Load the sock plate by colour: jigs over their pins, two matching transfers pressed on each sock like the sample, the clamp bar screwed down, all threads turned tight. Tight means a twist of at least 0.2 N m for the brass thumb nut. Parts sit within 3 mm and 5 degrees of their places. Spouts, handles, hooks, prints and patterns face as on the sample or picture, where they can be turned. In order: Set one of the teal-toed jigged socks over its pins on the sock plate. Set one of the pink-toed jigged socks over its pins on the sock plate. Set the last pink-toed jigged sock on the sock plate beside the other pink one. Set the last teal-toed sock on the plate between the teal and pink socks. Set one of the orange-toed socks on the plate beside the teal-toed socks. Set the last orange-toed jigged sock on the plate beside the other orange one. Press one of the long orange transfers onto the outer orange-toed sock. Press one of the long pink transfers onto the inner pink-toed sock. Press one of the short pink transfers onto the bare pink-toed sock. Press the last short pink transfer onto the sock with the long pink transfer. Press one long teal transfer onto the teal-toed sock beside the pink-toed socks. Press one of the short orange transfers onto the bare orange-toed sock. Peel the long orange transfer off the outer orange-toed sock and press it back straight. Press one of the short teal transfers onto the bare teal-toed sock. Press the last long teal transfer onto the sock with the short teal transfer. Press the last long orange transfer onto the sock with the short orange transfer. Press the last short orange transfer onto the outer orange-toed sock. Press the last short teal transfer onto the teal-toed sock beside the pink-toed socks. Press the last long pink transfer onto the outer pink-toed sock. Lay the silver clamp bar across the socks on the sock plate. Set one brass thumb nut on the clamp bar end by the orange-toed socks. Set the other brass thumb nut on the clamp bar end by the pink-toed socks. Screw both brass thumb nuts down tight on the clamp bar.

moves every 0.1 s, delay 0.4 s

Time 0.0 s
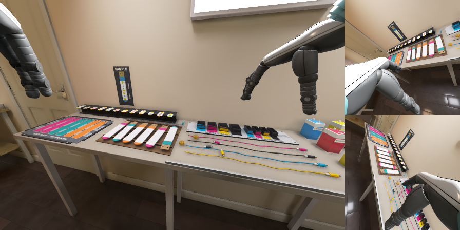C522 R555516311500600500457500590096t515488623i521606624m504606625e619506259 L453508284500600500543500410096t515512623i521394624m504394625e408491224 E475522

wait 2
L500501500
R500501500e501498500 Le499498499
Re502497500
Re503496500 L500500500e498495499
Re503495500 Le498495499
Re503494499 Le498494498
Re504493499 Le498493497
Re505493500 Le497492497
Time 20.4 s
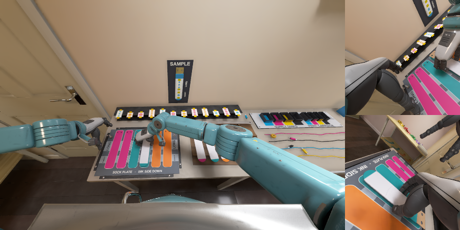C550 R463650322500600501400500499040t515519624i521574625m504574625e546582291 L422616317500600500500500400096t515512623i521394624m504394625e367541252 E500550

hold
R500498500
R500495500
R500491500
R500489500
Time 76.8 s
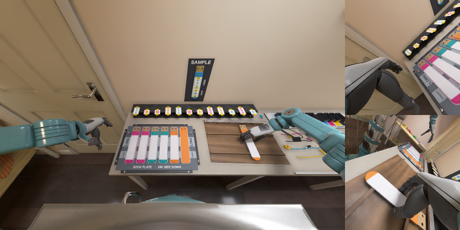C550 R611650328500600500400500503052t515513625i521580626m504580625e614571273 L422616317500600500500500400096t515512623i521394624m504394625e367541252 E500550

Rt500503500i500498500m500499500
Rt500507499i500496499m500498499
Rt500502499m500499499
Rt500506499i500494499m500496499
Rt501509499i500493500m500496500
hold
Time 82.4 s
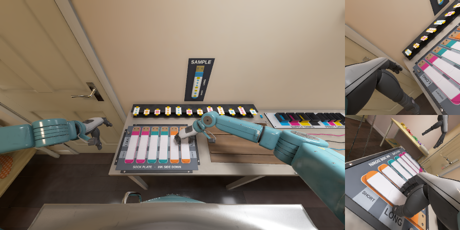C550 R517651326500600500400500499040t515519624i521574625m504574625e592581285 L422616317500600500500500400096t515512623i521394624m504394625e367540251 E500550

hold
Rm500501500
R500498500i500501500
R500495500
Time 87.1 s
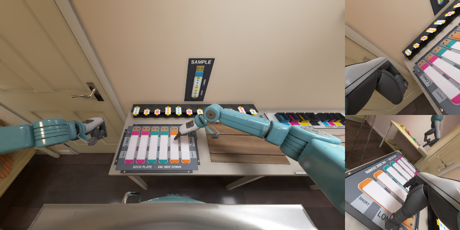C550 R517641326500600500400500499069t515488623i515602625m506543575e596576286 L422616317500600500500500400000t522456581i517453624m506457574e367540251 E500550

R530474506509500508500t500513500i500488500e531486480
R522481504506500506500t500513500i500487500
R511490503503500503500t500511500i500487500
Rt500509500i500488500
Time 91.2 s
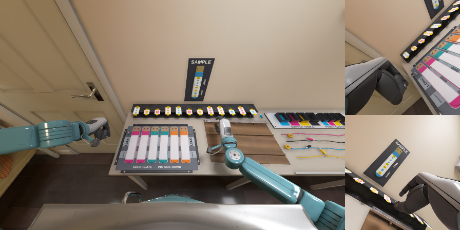C550 R562629345500564577512424564009t515529624i515564626m506543574e606598241 L427617318502600503494503400000t521456580i517453624m506457574e368541254 E500550

R514506508 L542514513510517494500
R514507507 L542514513509517495500
R514507507 L541514513509516494500
R513507507 L541514513510516494500
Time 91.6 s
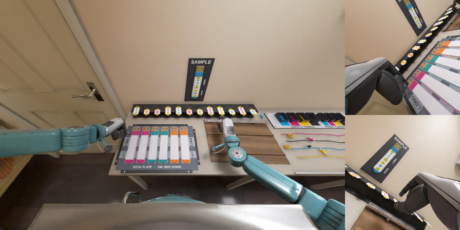C550 R568632348500564577512424564009t515529624i515564626m506543574e607597241 L444623324512598515472518406000t521456580i517453624m506457574e372546263 E500550

R513507507 L541515513510517494500
R513507507 L541514514510517494500
R513506509 L541514514510517494500
R510506513 L541514514510517494500
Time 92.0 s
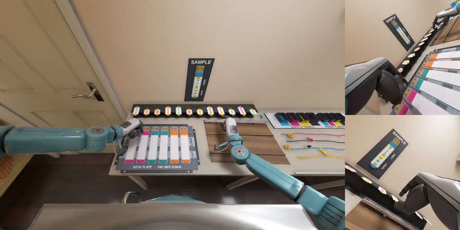C550 R573635352500564577512424564009t515529624i515564626m506543574e608596243 L462629330524594523452533418000t521456580i517453624m506457574e379554274 E500550

R506507517 L541513514510516494500
R503506518 L537513513509514495500
R501505516 L529512511507512496500
R500503510 L518508506505508498500e527531487
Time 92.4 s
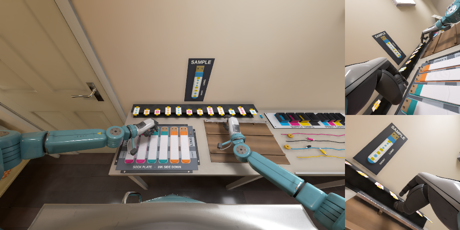C550 R579638355500564577512424564009t515529624i515564626m506543574e608595245 L480635336539588528437548438000t521456580i517453624m506457574e388569278 E500550

L508503503
R500500500 L503500501501501499500
hold
hold
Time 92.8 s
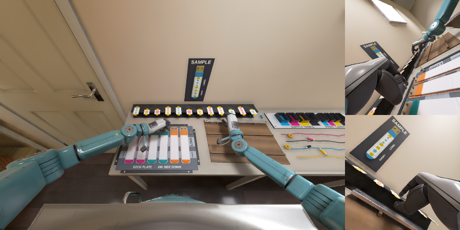C550 R580640362500564577512424564009t515529624i515564626m506543574e604596250 L495640341550582529430558457000t521456580i517453624m506457574e403589273 E500550

hold
hold
R500500503
R500500507500501500500
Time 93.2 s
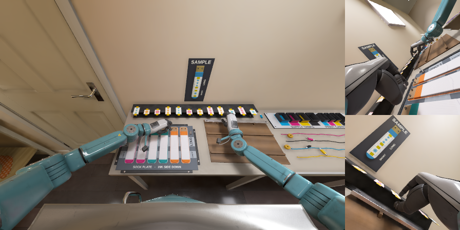C550 R580640363500564577512424564009t515529624i515564626m506543574e604597251 L496640341551581529430559460000t521456580i517453624m506457574e407593271 E500550

R499500512
R499499515t500503500i501495500
R499499513t500505500i501493500
R500499510t500505500i501493500
R500499505500500501500t500505500i501493500
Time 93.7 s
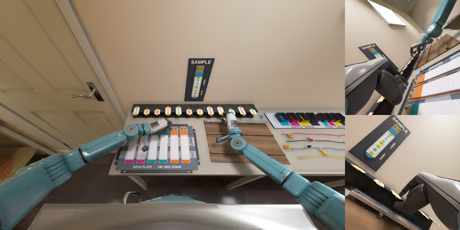C550 R580640365501564577513424563009t515529624i515564626m506543574e602597253 L496640341551581529430559460000t521456580i517453624m506457574e407593271 E500550

R500498502t500505500i501493500
Rt500505500i501493499
R500498500t500505500
Rt500505500i500497499
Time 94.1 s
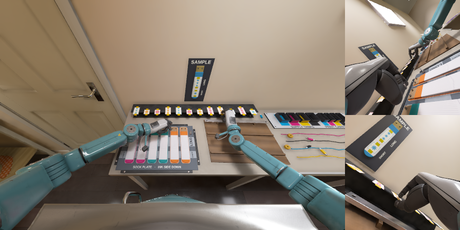C550 R580640370501564577513424564002t515534624i516558626m506543574e600597256 L496640341551581529430559460000t521456580i517453624m506457574e407593271 E500550

Rt500502499i500497499
Rt500506498i501493498m500500498
Rm500500497
Rm500500497
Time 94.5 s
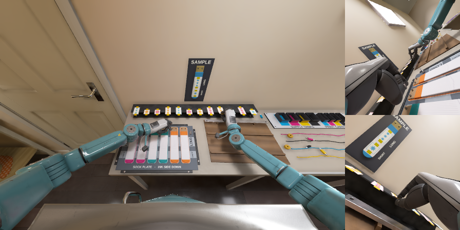C550 R580639370500564577513424563000t515537625i517552626m506543574e600597256 L496640341551581529430559460000t521456580i517453624m506457574e407593271 E500550

R500500500m500500497
R500499500m500500497
R500496501m500500497
R500493503m500500497
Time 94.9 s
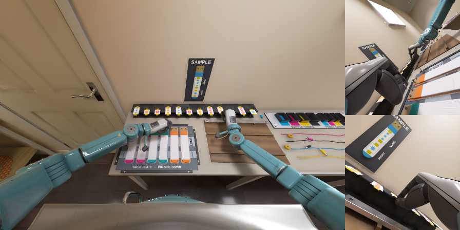C550 R580639370501564577513424563000t515538625i517551626m506543572e600597256 L496640341551581529430559460000t521456580i517453624m506457574e407593271 E500550

R500489504
R501486505
R501483505
R500479504e510492502
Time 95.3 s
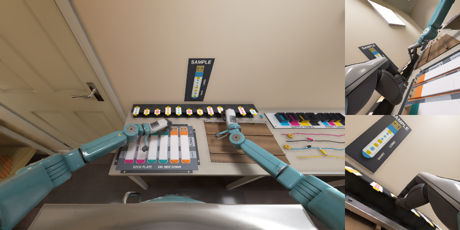C550 R580638370501564577513424564000t515539625i517551625m506543569e601597256 L496640341551581529430559460000t521456580i517453624m506457574e407593271 E500550

R494478499
R486481493
R474488484
R462496476
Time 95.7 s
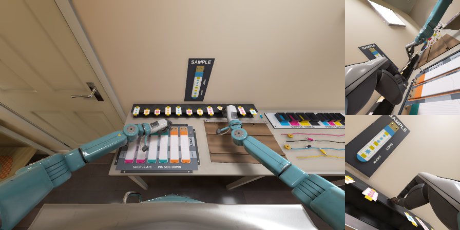C550 R580632372500564577513424564000t515539625i517550625m506543567e602596256 L496640341551581529430559460000t521456580i517453624m506457574e407593271 E500550

R453502471
R450505470
R451505470
R451505470
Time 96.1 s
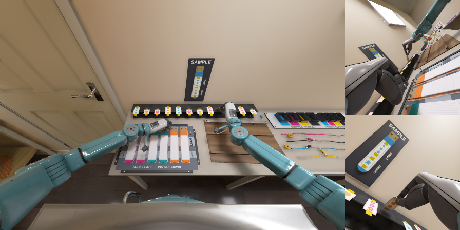C550 R570625366501564577513424564000t515539625i517550625m506543567e604595254 L496640341551581529430559460000t521456580i517453624m506457574e406593271 E500550

R451504470500499500500
R451505470
R451505470
R451505470
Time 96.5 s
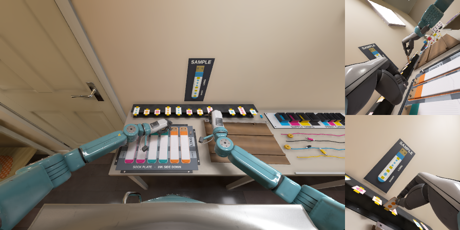C550 R552626355501564577513424564000t515539625i517550625m506543567e598601250 L496640341551581529430559460000t521456580i517453624m506457574e406593271 E500550

R456507470e472510490
R465511472t501505498m500501499e478507490 L501500501
R477516476 L508501502498500503500
R489520480 L517503503496500507500
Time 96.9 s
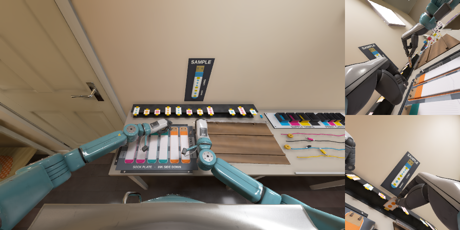C550 R531628342500564577513424564000t515539625i517550625m506543567e587607245 L496640341551581529430559460000t521456580i517453624m506457574e406593271 E500550

R497521485 L522503505494500510500
R500518490 L523504506494500511500
R501514492 L520505507494500511500
R501512492 L515505505495500509500
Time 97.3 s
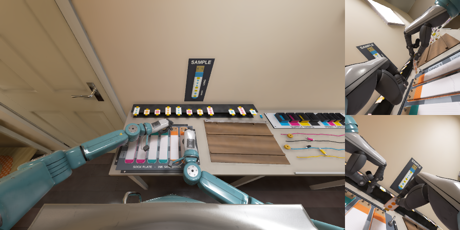C550 R518635330500564577513424564000t515539624i517550625m506544566e577611240 L500641342547584527427555458000t521456580i517453624m506457574e408588278 E500550

R500510491 L509503504497500506500
R500508492 L504502501
R500505494
R500503497 L501500500500500501500
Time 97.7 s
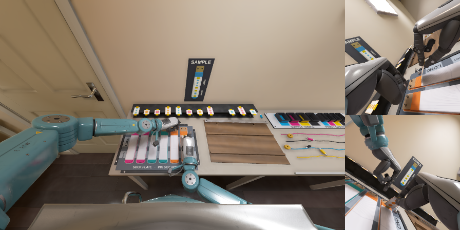C550 R517642326500564577513424564000t515539624i517550625m506544566e576612237 L508643344535591520421540454000t521456580i517453624m506457574e418569297 E500550

L501500500
hold
hold
hold
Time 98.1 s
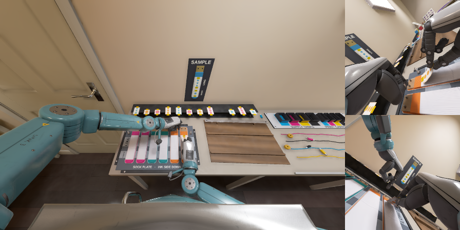C550 R518644323500564577513424564000t515539624i517550625m506544566e576612236 L509643344533593519420538454000t521456580i517453624m506457574e421567298 E500550

R500500501 L503501496501500497500
R500501501 L507503491503500494500
R500502501 L511505485505500490500
R500504500 L514506482507500488500
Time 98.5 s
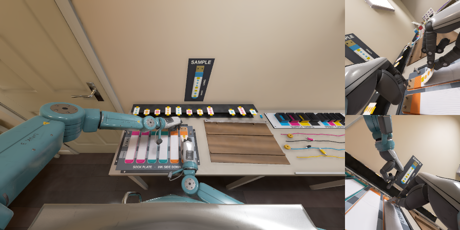C550 R518644323500564577513424564000t515539624i517550625m506544566e576612236 L509643344532593519420537454000t521456580i517453624m506457574e421566299 E500550

R500505499 L512508483507500489500
R500506497 L508509488506500491500e509561441
R500507497 L503511493503499494500e514544453
R500506497 L500510497e513525471
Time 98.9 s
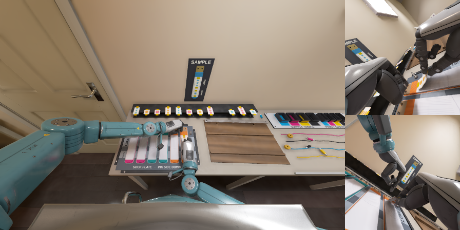C550 R518645324500564577513424564000t515539624i517550625m506544566e576612236 L513644340542588523424548456000t521456580i517453624m506457574e419576293 E500550

R500504498 L500508500e511513484
L500509500e510509489
R500501500 L500509500e509507491
L498510499
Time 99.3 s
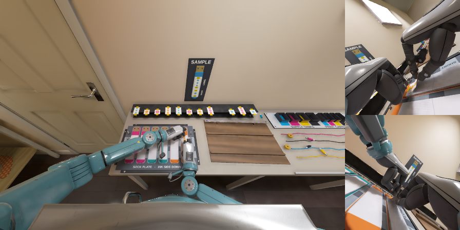C550 R518647323500564577513424564000t515539624i517550625m506544566e575612236 L516648336551581529430559459000t521456580i517453624m506457574e422600271 E500550

L497509499
L496510499
L497509499500500501500
hold
